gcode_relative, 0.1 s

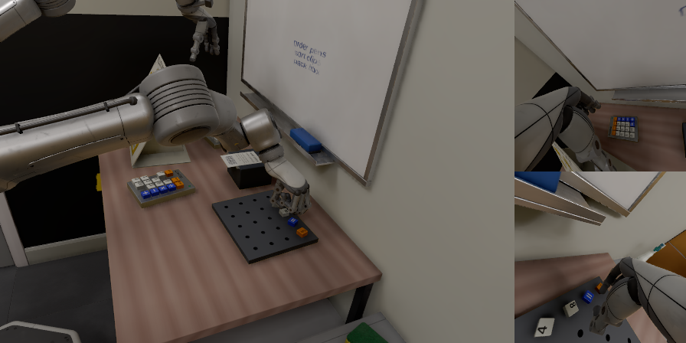R 772 -302 819, -6 0 -100, 30 -95 -2, 13, tips 16 30 122, 18 72 124, 7 47 80, -10 43 72. L 800 162 1113, 0 0 -100, -87 -50 0, 104, tips 9 10 133, 25 -112 135, 6 -113 135, -11 -113 131. Base. Camera 214 -817 1379, 56 65 -51, 79 -61 8

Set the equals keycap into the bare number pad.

T1 G91 G1 X2.2 Y-2.1 Z-1.0 A-0.1 B0.0 C-1.4 S12.9
